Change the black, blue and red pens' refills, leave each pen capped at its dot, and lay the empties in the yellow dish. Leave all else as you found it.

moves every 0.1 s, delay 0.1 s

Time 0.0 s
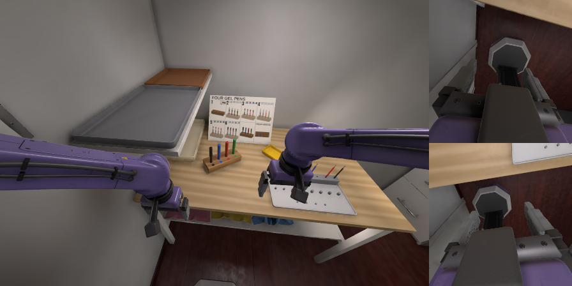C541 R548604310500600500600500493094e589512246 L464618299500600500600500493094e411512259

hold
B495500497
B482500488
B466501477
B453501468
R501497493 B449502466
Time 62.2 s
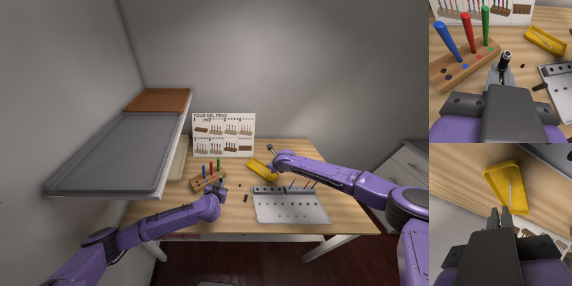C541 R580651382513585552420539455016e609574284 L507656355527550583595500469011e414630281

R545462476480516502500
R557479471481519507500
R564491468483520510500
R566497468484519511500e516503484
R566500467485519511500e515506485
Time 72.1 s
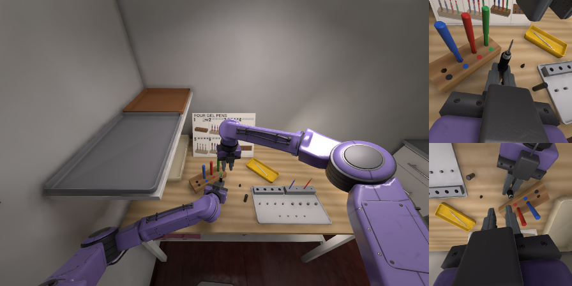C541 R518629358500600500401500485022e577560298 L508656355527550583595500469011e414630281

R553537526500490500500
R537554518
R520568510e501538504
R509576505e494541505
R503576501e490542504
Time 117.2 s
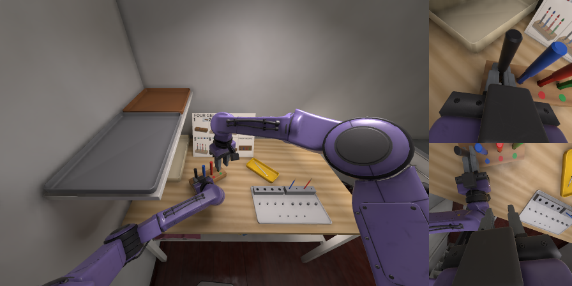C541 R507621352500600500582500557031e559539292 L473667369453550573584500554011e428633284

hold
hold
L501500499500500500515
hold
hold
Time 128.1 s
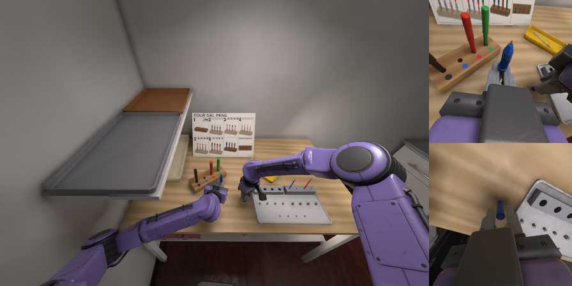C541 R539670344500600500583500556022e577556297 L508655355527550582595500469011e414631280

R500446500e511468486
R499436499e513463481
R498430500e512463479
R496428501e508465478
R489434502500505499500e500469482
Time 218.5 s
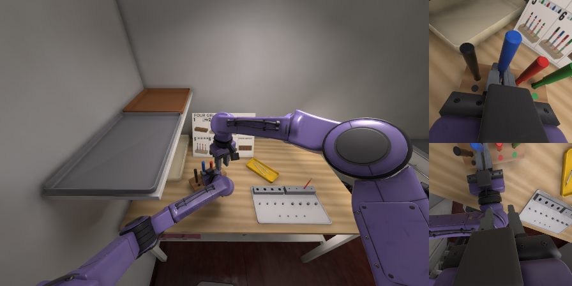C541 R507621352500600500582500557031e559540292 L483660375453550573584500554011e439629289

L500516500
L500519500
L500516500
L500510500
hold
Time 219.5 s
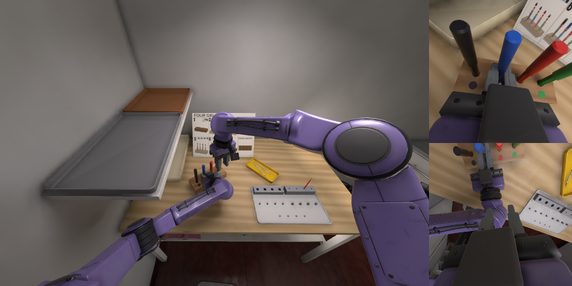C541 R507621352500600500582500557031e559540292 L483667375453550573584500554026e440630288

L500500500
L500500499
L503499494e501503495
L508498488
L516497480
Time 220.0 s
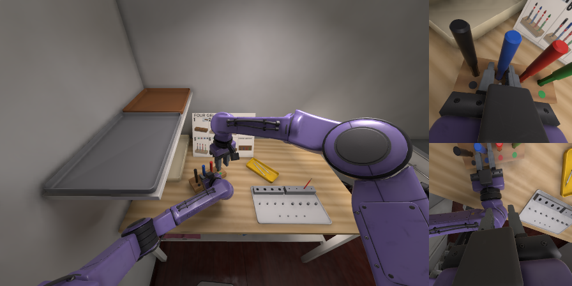C541 R507622352500600500582500557031e559540292 L483667374453550573584500554026e440630287

L523496476
L531492485
L536489499e532492504
L534489509500500500500
L527491510
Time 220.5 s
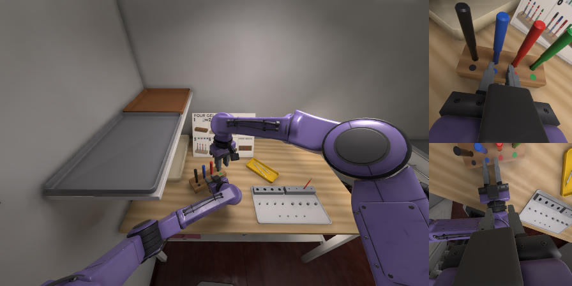C541 R507622352500600500582500557031e559540293 L494664369453550573584500555026e449629288

L516494507
hold
hold
hold
hold
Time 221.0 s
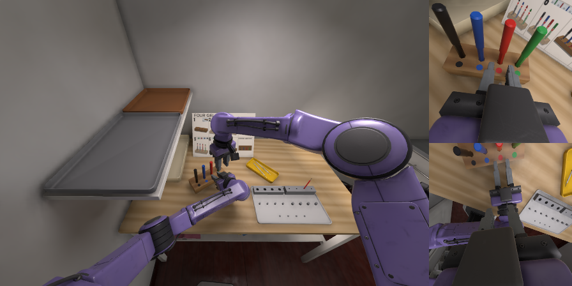C541 R507622352500600500582500557031e559540292 L500662371453550573584500554026e454627288

hold
L497505505
L493509511
L488512519
L486512523
L485509523
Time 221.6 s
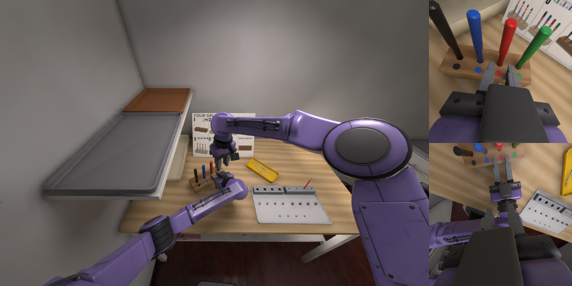C541 R507622352500600500582500557031e559540292 L497665375453550573584500554026e454626289

L487505520
L491501513
L495500507500500500474
hold
hold
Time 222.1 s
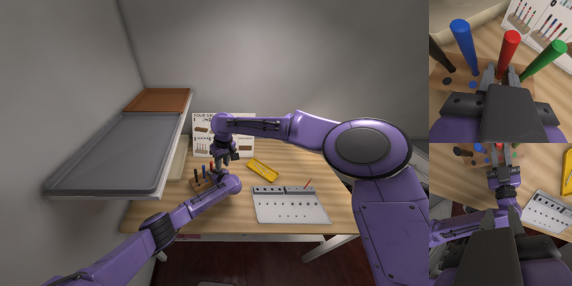C541 R507622352500600500582500557031e559540292 L493667382453550573584500554012e454624290

hold
L500498500
L500492500
L500483500e496500501
L500473500e494498503
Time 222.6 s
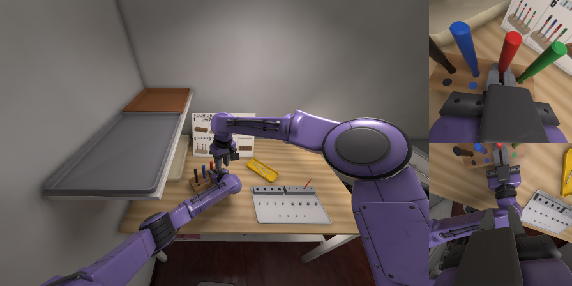C541 R507622352500600500582500557031e559540292 L493666382453550573584500554011e453624291

L502467497e493498504
L511473483501500500500e495500501
L521483467501502500500e496505496
L526493459500512500500e482515490
L524498459500525501500e463522485
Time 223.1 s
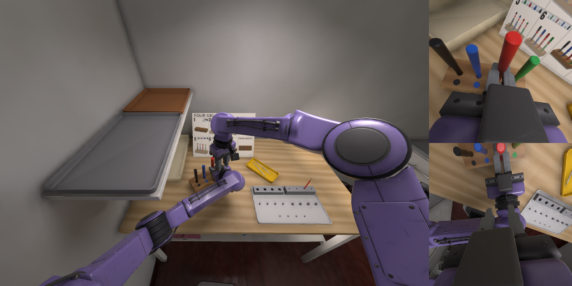C541 R507622352500600499582500557031e559540292 L497656376454550574585499553011e450626290

L520500463500538501500e443525480
L517501466500546500500e430520477
L515501467500549500500e427512477
R500501500 L514500468500548500500e430504480
R501507500 L513500472500539499500e444498484
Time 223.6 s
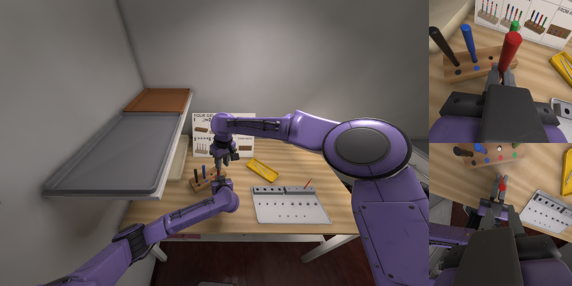C541 R507622352500600500582500557031e559540292 L505656361499550587600501501011e425633282

R501514500 L510500479500529499500e460495490
R500519500 L506500488500517499500e477496494
R500520500
R500515500
hold
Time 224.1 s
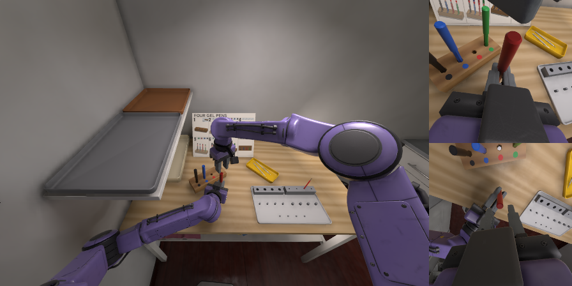C541 R507628352500600499582500557031e559543294 L508655355527550582595500469011e414632279

R500502500501501501500
hold
hold
R500500500500500500500
R500503500
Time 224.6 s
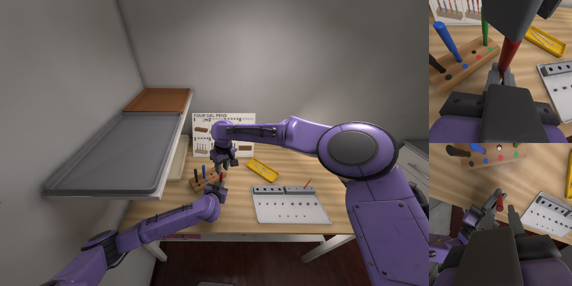C541 R507629352500600500583500556031e559543294 L508655355528550582595500468011e414632279

R500508499
R499513499
R499518499
R500520499
R500519500
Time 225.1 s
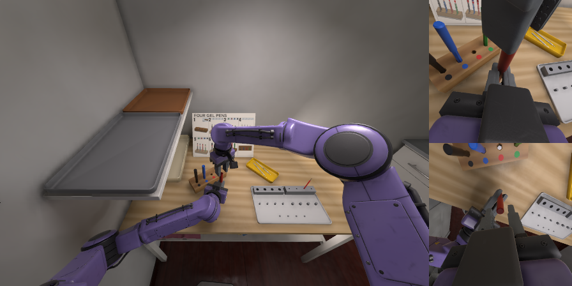C541 R507633352500600500582500557031e558545295 L508655355528550582595500468011e414632279

R500514500
hold
hold
hold
hold
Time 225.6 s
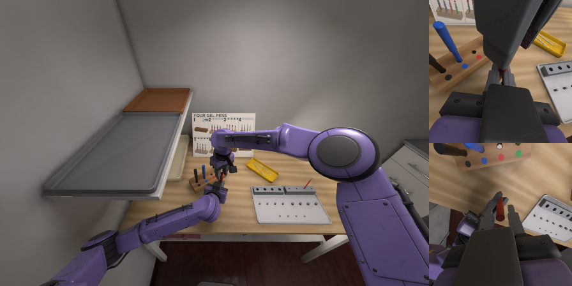C541 R507638352500600500583500557031e557547296 L508655355528550582595500468011e414632279

R500500499500500500469
hold
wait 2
R500498500
R500495500
R500490500
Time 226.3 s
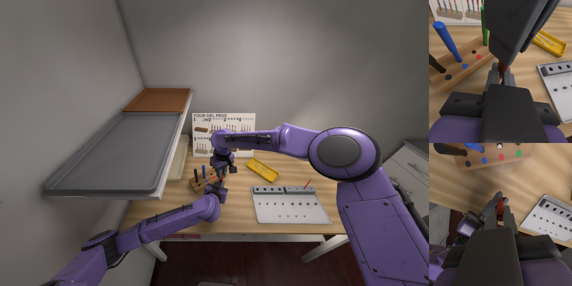C541 R507638352500600500582500557016e557546296 L508655355528550582595500468011e414632279

R500486500
R500479500
R500471500
R500467500e505488494
R500469499
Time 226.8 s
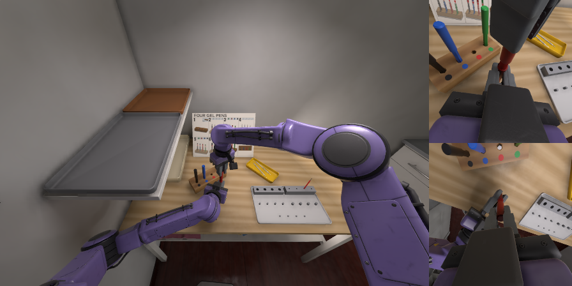C541 R507630352500600500582500557016e558542293 L508655355528550582595500468011e414632279

R500478499
R500488500
hold
hold
R500500500
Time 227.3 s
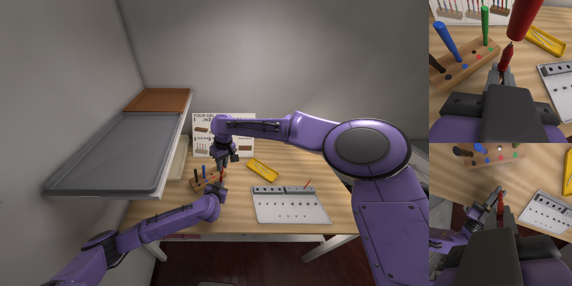C541 R507623352500600500583500557016e559540292 L508655355528550582595500468011e414632279

hold
R502500499
R509500498
R520501495
R539503491
R556506487
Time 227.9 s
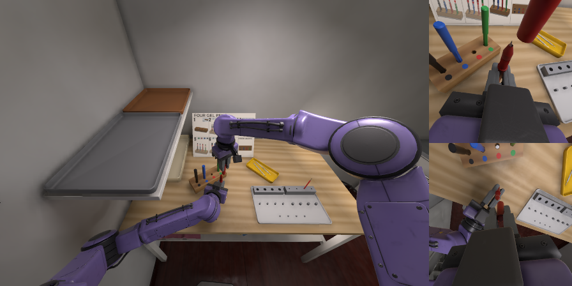C541 R512623351500600500582500557016e564538291 L508655355528550582595500468011e414632279

R567513484e552491486
R568524483e551498487
R556542485e540510496
R540558490e524519505
R522570494e508529515
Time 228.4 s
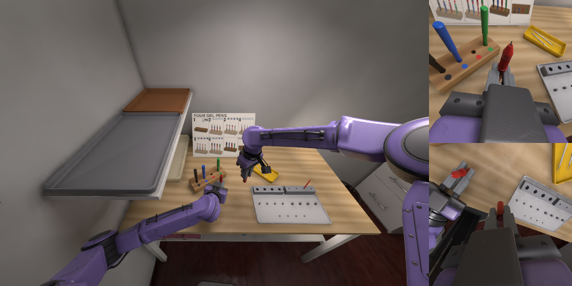C541 R536635345499600500582500557016e581539288 L507655355528550582595500468011e414632279

R510576497e496535521
R503576499e490539522
R500572500e488541521
R500558500
R500542500
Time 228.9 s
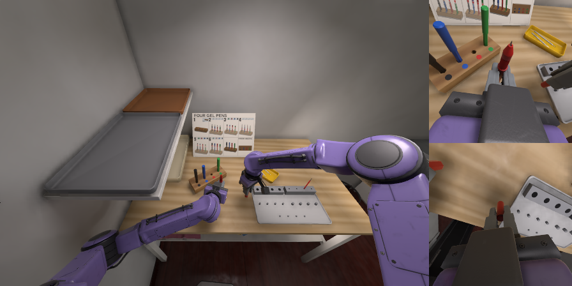C541 R539665344500600499582501557016e579554296 L508656355528550582595500468011e414632279

R499527500
R499518499
R499510500
hold
hold
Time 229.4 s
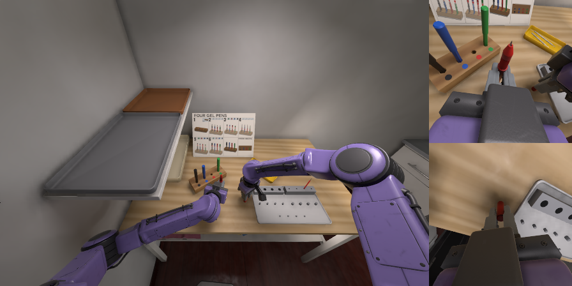C541 R539673344500600500583500556016e577559298 L508655355528550582595500468011e414632279

hold
R500501500500500500515
R500501500500500500511
hold
hold
R500495500
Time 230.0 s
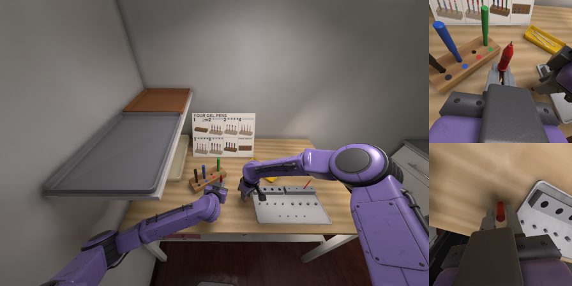C541 R539673344500600500583500556027e577559298 L508656355528550582595500468011e414632279

R500488500
R500475500500499500495
R500460500
R500446500e511468485
R500436500e513464481
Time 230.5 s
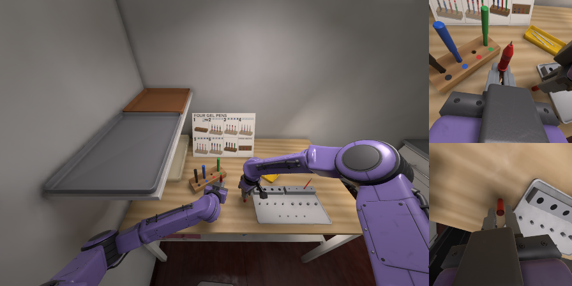C541 R539664344500600500582500557022e579552295 L508656355528550582595500468011e414632279

R498430500e512464479
R495428501e508465479
R489434502499505500500e499470483
R482446503499514500500e488475488
R475461505499526500500e477480494
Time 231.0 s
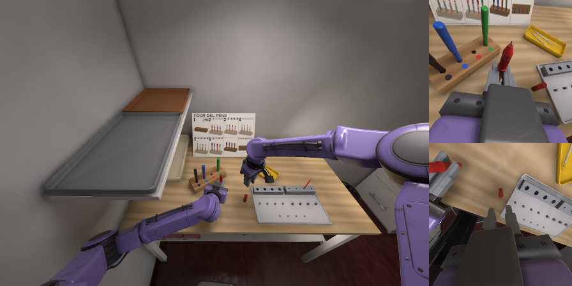C541 R537637345500600501583500555022e581538287 L508655355528550582595500468011e414632279

R472474507499537500500e468484498
R469484508500544500500e463488501
R467492508500547500500e459493502
R463495508500548500500e456497503
R461498509500548500500e455501503
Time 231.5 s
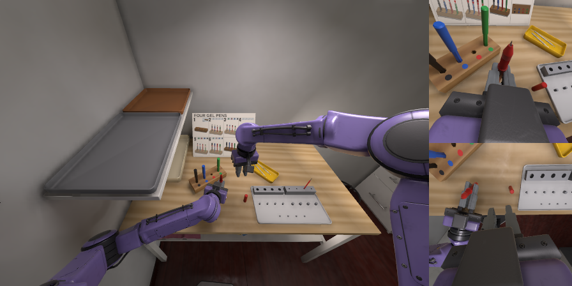C541 R525628348500600500600500503022e566533287 L508655355528550582595500468011e414632279

R461499509500547500500
R461500509500546500500
R467503508500540500500
R474507506501531500500
R484511504501520500500
